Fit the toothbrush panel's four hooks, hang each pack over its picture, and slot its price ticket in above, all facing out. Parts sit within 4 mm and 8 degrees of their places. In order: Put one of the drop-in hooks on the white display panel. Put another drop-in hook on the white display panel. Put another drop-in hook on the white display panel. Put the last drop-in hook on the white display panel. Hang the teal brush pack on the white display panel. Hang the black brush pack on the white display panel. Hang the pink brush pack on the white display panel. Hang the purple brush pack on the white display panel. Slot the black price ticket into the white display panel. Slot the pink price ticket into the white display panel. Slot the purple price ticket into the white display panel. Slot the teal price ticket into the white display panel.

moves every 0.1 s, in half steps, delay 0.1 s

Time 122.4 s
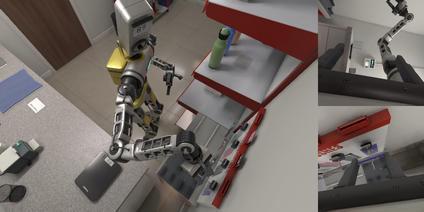C559 R544668267539583461429500430054e462657293 L506713412488487402502401513110e458723512

R565446462
R553476467
R537502472
R518510483
hold
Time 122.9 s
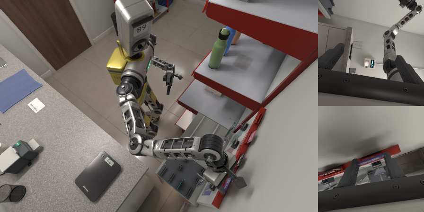C559 R557660259539583460429500430054e477653297 L506713412488487402502401513110e458723512

R501500498
hold
hold
R501506503
R501512503
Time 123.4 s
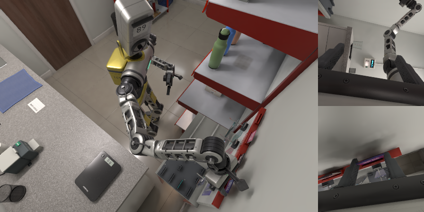C559 R557660259539583460429500430054e477653297 L506713412487487402502401513110e458723512

R500516500
R500516500
R500518500
R500520500
R500514500
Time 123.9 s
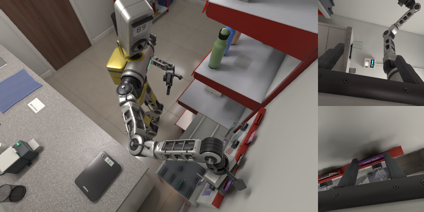C559 R558665259539583460429500430054e475655296 L506713412487487402502401513110e458723512

hold
hold
hold
R500500500500500500511
hold
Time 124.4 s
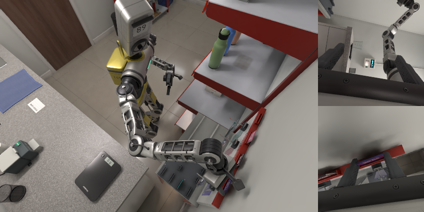C559 R557665259539583460429500430065e475656296 L506713412487487402502401513110e458723512

hold
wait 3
R486492510
R470488522500500500503
R450504532
R438528536498498499500
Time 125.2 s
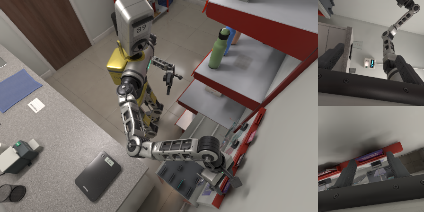C559 R553664262539583460429500430068e469657294 L506713412487487402502401513110e458723512

R431556536499496497500
R432578533499496497500
R435590531499496497500
R438592530499496497500
R441592527499496497500
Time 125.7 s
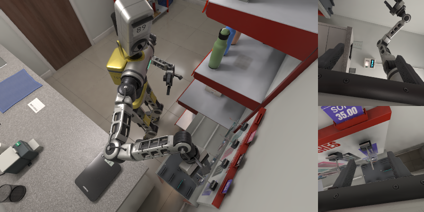C559 R536682271543581459431500428068e441659293 L506713412487487402502401513110e458723512

R444596522499496497500
R451600515499494497500e431490517
R454602512499494497500e448488519
R462604507499494497500e464488513
R466608501497496497500e480492508
